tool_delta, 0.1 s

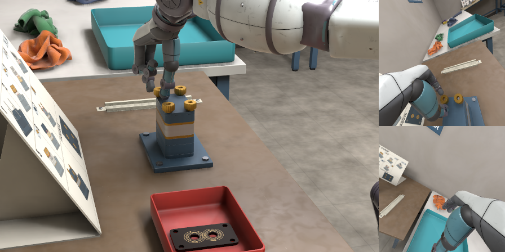R 57 140 1794, 0 100 0, -99 0 -13, 119, tips 21 -14 152, 30 130 154, 6 130 155. L -62 451 1223, 1 100 -1, 63 -1 -78, 15, tips 21 -33 153, 23 -83 155, 8 -54 93. Camera 585, 0 40 92, 100 -1 0

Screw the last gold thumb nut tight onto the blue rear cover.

R500500500500500500500 L500501500501500463493t500495500i500505500m500500500
